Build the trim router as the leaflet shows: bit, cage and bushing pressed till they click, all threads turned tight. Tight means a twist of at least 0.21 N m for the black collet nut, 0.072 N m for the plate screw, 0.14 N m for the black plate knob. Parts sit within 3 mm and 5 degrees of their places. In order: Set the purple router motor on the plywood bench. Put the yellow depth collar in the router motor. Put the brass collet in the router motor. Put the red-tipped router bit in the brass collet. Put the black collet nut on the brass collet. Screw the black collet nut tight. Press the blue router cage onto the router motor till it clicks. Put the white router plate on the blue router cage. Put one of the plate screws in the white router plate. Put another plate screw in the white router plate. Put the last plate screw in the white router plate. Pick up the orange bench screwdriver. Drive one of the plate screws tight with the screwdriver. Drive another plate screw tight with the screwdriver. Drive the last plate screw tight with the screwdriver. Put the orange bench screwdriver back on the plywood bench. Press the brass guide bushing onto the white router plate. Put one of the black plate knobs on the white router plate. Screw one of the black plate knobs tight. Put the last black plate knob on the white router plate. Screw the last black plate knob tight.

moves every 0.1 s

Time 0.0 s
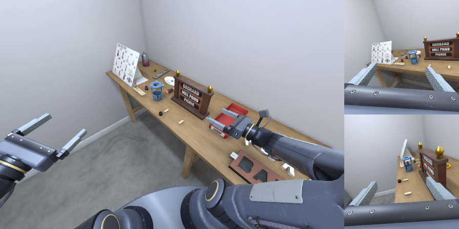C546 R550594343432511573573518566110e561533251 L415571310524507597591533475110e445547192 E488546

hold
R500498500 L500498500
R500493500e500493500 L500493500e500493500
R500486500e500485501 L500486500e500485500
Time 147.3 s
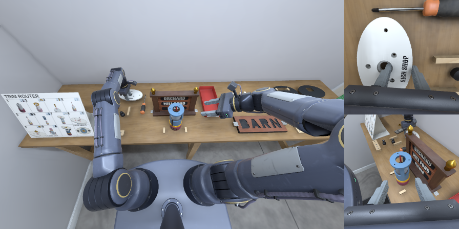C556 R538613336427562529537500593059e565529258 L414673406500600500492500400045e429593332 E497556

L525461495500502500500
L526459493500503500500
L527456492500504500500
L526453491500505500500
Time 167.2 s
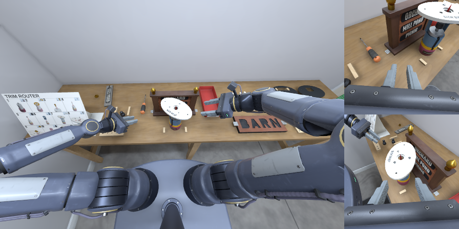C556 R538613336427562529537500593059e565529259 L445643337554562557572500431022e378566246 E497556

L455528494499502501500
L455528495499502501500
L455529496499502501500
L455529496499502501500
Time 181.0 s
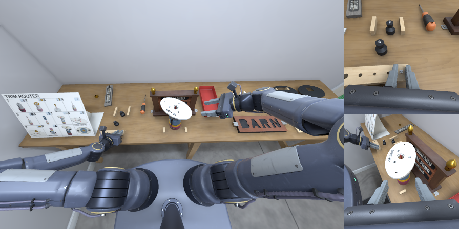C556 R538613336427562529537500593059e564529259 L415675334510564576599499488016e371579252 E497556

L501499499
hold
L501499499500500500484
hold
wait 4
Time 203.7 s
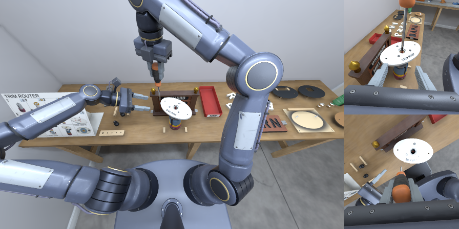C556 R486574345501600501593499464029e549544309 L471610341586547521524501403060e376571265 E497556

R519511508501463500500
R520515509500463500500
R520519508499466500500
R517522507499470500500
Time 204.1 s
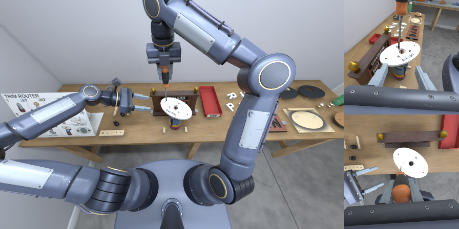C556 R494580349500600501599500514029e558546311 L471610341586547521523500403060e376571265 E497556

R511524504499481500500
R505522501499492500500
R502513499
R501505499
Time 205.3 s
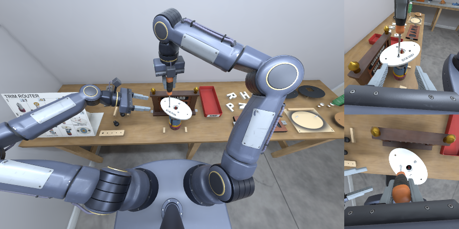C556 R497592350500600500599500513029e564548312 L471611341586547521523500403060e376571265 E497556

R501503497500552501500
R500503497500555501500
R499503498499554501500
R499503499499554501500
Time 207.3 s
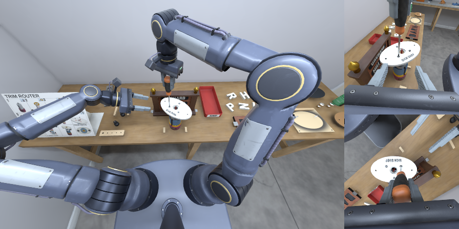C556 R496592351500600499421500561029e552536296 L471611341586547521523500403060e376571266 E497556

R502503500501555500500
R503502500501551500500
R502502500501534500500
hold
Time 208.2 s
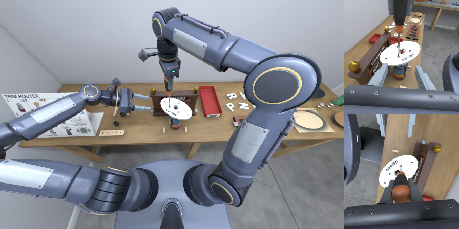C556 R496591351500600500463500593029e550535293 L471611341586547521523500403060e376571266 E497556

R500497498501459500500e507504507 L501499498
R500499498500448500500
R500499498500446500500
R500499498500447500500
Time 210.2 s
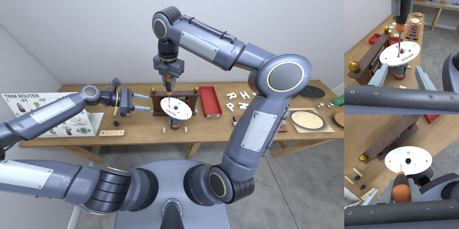C556 R497591349500600500590500456029e562545307 L471611341586547521523500403060e376571265 E497556

R503499500501446500500
R502500500500446500500
R501501500500449500500
R501503500500469500500
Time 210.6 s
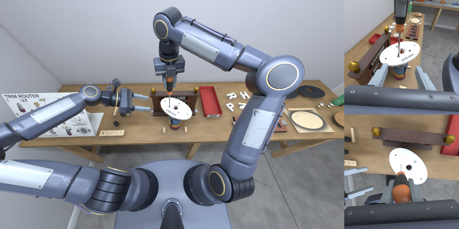C556 R497591350500600500596500528029e564548311 L471611341586547521523500403060e376571265 E497556

R501505499500491500500
R501504498500520500500e500500499
R501503497500541500500
R500503497500551500500
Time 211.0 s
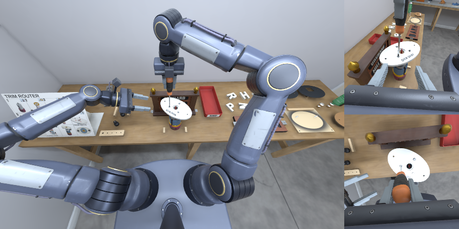C556 R497592350500600500600500494029e564547311 L471610341586547521523500403060e376571265 E497556

R500503497500554500500
R499502498500556500500
R499502498500556501500
R499502498500555501500
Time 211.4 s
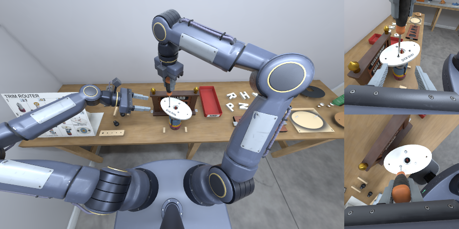C556 R497592349500600500566500425029e562544306 L471610341586547521523500403060e376571266 E497556

R499502498500556501500
R499502499500555501500
R499502500500555501500e496496495
R499502500500555501500
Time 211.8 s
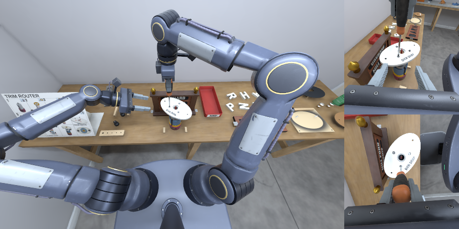C556 R496593349501600500494500400029e559541303 L471611341586547521523500403060e376571266 E497556

R499502500500556501500
R499502500500555501500
R499501500501554501500
R500501501501555501500
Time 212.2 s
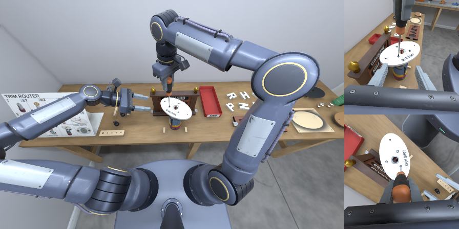C556 R495593349501600500425501434029e556539300 L471611341586547521523500403060e376571266 E497556

R500502501501555501500
R501501501501555501500
R501501501501555501500
R501501501501556501500
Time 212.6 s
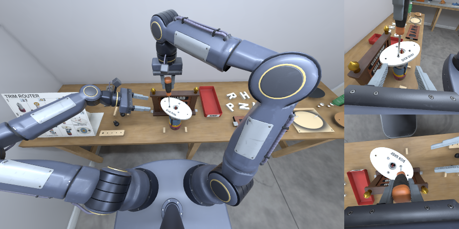C556 R495593350501600500400501507029e554537298 L471611341586547521523500403060e376571266 E497556

R502502501501556501500
R502501501501555501500
R502501501501555501500e497498496
R502502501501555500500
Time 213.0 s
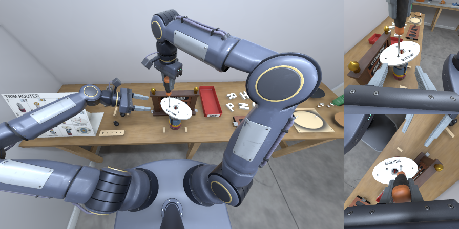C556 R496593351500600500434501575029e551536295 L471611341586547521523500403060e376571266 E497556

R503502500501552500500
R502501500501533500500
hold
R502501500501503500500
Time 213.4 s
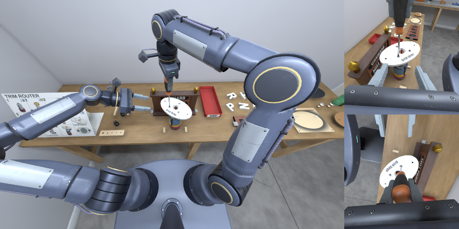C556 R496593351500600499467501594029e550535294 L471611341586547521523500403060e376571266 E497556

hold
hold
R502497500
R501494500501497500500
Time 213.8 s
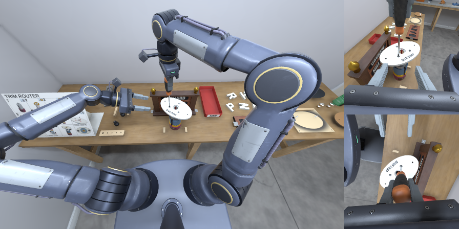C556 R496592351500600499467501594029e550535294 L471611341586547521523500403060e376571266 E497556

R501494499501479500500
R500496498501458500500
R500498498500447500500
R500499498500446500500
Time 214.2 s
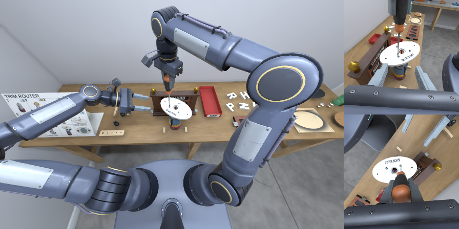C556 R496591351500600500420500560029e551536295 L471610341586547521523500403060e376571265 E497556

R500500498500447500500
R501499498500446500500
R501499497500447499500
R501499497500445499500
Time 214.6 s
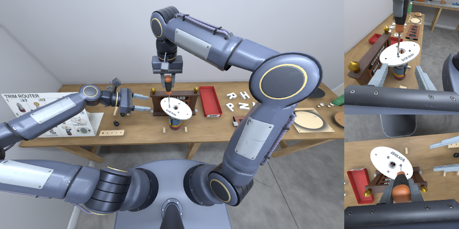C556 R495591350500600500401500487029e554537297 L471610341586547521523500403060e376571265 E497556

R501500497500446500500
R501500497500446500500
R501499497500445500500e508506509
R502499498500446500500
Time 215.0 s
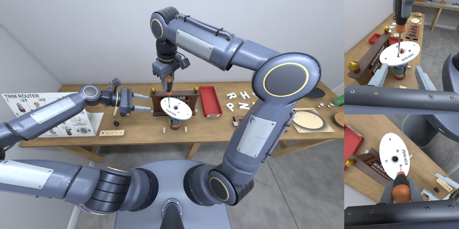C556 R495591349500600500439500420029e556539300 L471610341586547521523500403060e376571265 E497556

R502499498500446500500
R502500498501446500500
R502499498501447500500
R503499498500446500500
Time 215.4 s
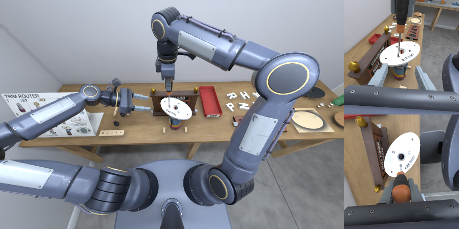C556 R496591349500600500514500401029e559541303 L471610341586547521523500403060e376571265 E497556

R503499499500445500500
R503500499500447500500
R502500499501446499500e506509512
R502499500501445500500
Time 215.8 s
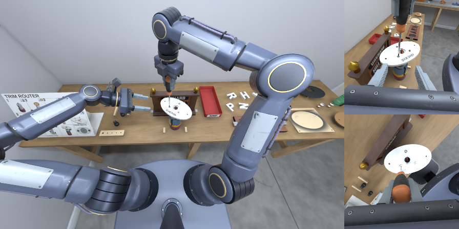C556 R496591349500600500580500440029e562544306 L471611341586547521523500403060e376571265 E497556

R502499500500446500500
R502499500500447500500
R502500500500446500500
R502501500500450500500
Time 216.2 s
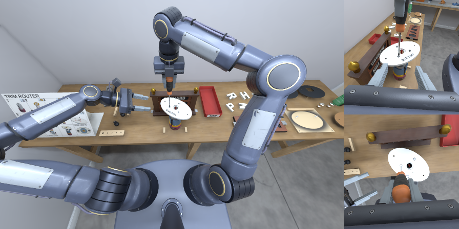C556 R497591350500600500599500513029e564547311 L471611341586547521523500403060e376571265 E497556

R501503500500467500500
R501505499500491500500
R501504498500519500500
R501502497500541500500
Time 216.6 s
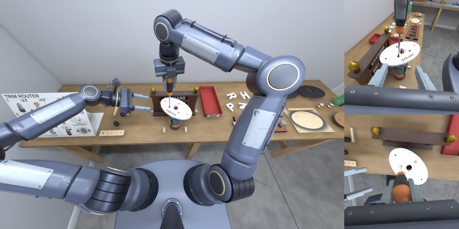C556 R497593350500600500599500512029e564548311 L471611341586547521523500403060e376571265 E497556

R500502497500553500500
R500502497500554500500e496494493
R499502498499555500500
R500502498499556501500
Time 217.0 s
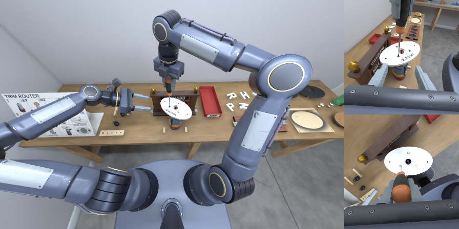C556 R497593349500600500580500440029e563545308 L471611341586547521523500403060e376571266 E497556

R499502498500556501500
R499502498500555501500
R499502499500555501500
R499502500500555501500
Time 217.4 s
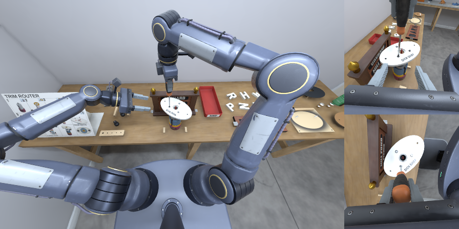C556 R496593349500600500513500401029e560541304 L471611341586547521523500403060e376571266 E497556

R499502500500555501500
R499502500500556501500
R499502500500555501500
R499501501500554501500
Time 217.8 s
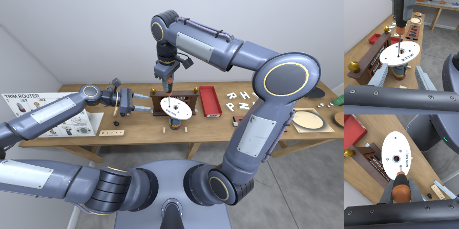C556 R496593349500600500439500420029e557539301 L471611341586547521523500403060e376571266 E497556

R499502501500555501500
R500502501501555501500e496497496
R500501501501555501500
R501501501501555501500
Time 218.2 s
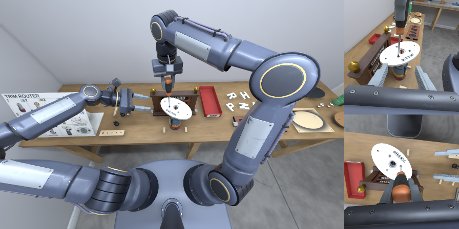C556 R495593350500600499401500487029e554538299 L471611341586547521523500403060e376571266 E497556

R501501501501555501500
R502502501501555501500
R502501501501554501500
R502501501501555501500
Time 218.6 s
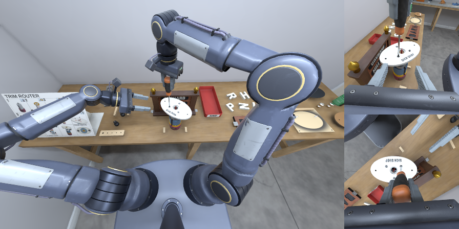C556 R496593351500600500420500561029e552536296 L471611341586547521523500403060e376571266 E497556

R502502501501556500500
R502502500501552500500
R502501500501534500500
R502501500501514500500
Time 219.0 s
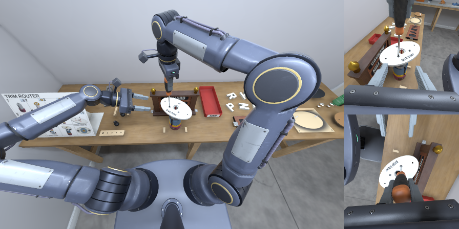C556 R496593351500600500467500594029e550535293 L471611341586547521523500403060e376571266 E497556

hold
hold
R502497500
R502494500501497500500
R501494499501478500500
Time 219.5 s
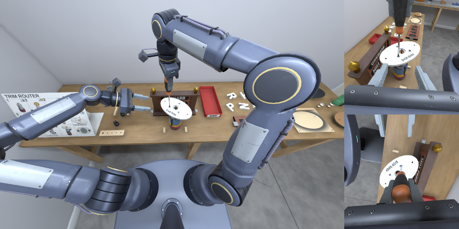C556 R496592351500600500467500594029e550535293 L471611341586547521523500403060e376571265 E497556

R500496498501458500500
R500498498500449500500
R500499498500447500500
R500500498500446500500
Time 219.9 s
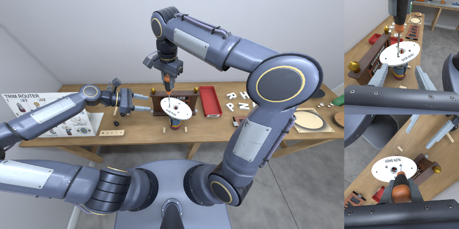C556 R496591351500600500415500552029e552536295 L471611341586547521523500403060e376571265 E497556

R500500497500446500500e507505509
R500499497500446500500
R501499498500445499500
R501499497500446499500
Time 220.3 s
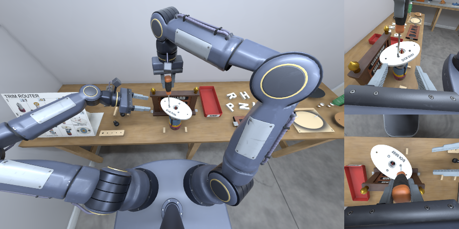C556 R495591350500600500403500476029e554538298 L471610341586547521523500403060e376571265 E497556

R501500497500447500500
R502500497500446500500
R502499498500447500500
R502499498500446500500
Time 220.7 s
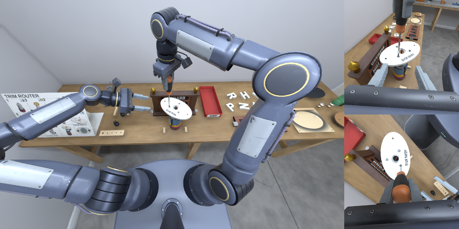C556 R496591349500600500447500415029e557539300 L471610341586547521523500403060e376571265 E497556

R502499498501446500500e508507509
R503499498501445500500
R503499499500446500500
R503499499500446499500
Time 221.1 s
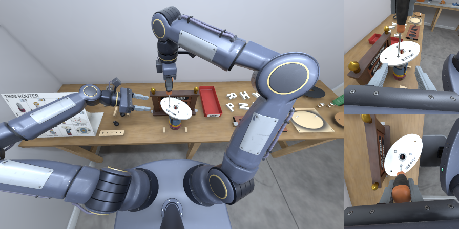C556 R496591349500600500524500403029e560542304 L471610341586547521523500403060e376571265 E497556

R502500499500446499500
R502500499500445500500
R503499500500446500500
R503499500501447500500
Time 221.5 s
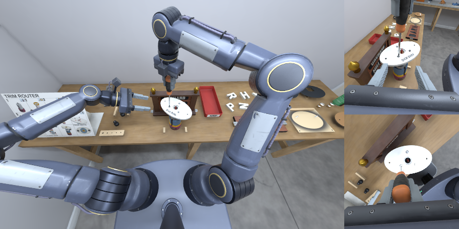C556 R497591349500600500585500447029e562544307 L471610341586547521523500403060e376571265 E497556

R502499500500445500500e506510512
R501500500500446500500
R501501500500450500500
R501503499500468500500
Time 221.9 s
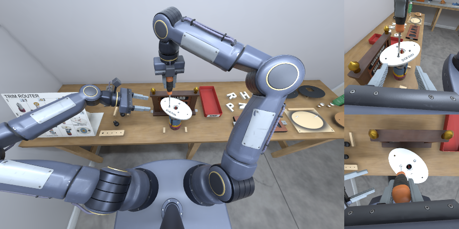C556 R497591350500600500598500522029e564548311 L471610341586547521523500403060e376571265 E497556

R501505499500491500500
R501504498500520500500
R501502497500542500500
R501502497500553500500
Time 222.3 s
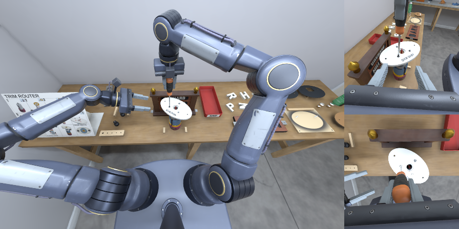C556 R497593350500600500600500502029e564547310 L471610341586547521523500403060e376571265 E497556

R500502498500553500500
R500502498499555500500e495494493
R500502498500556500500
R499502498500555501500
